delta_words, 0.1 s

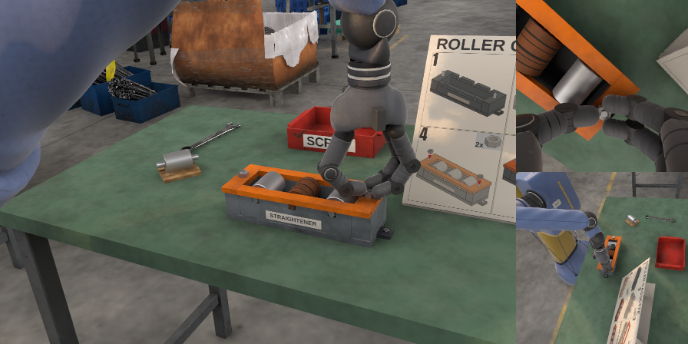R 140 385 719, 0 100 0, 99 0 16, 3, tips 0 -15 158, 15 10 160, -15 12 160. Base. Camera 1306, -4 42 91, 100 8 0

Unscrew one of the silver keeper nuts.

R left 2 down 2 away 1 cw 1 close 3t500501499i500498499m500498499 B500500500
